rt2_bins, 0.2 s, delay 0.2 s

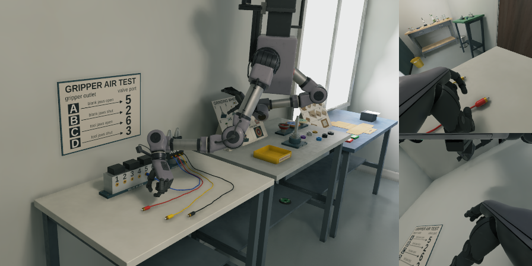R 225 -74 305, 82 54 -17, 27 -11 96, 96, tips 15 -12 123, 26 105 124, 5 106 125, -16 106 122, -40 102 103. L 413 584 54, 26 21 -94, 79 -61 8, 16, tips 15 -25 109, 23 -68 110, 5 -43 74, -11 -40 66, -27 -37 59. Base. Camera -9 1887 746, 18 -94 -30, -98 -20 5

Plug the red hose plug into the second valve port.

0 128 128 128 128 128 128 0 128 128 128 128 128 128 128 128 128 128 128 128 128 128 128 128 128 128 128 128 129 213 128 128 128 128 128 128 128 128 128 128 128 128 128 128 128 128 128 128
